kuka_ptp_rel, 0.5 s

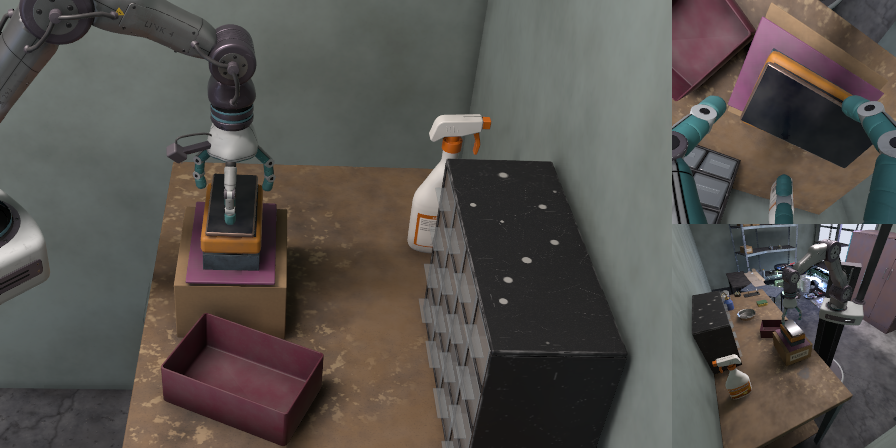R joints 39 28 91 61 -82, 358 -238 235, 0 0 -100, 72 69 0, 98, tips 0 -56 123, 48 28 123, -48 28 123. Torso joints 705. Camera -407 -1090 1056, 61 51 -61, 68 -73 6

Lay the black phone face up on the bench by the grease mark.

PTP_REL {A1 -0.54, A2 2.66, A3 5.16, A4 -7.82, A5 0.54}
GRIP(98.8)
